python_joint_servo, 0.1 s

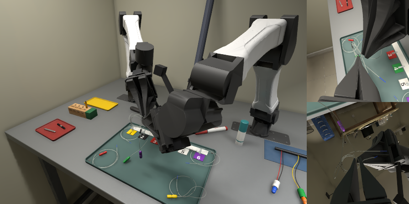R joints 44 -6 134 -24 106 20, 400 -12 159, 86 45 -24, -39 88 27, 8. L joints 20 29 79 55 42 87, 424 3 166, -6 -76 -64, -87 36 -34, 0. Camera 751 217 422, -77 -44 -46, -49 87 -1
right.servo_j([0.776, -0.108, 2.347, -0.412, 1.852, 0.351])
right.gripper.move(0.008)
left.servo_j([0.348, 0.501, 1.379, 0.956, 0.739, 1.516])
left.gripper.move(0.000)

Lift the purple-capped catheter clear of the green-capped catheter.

pass
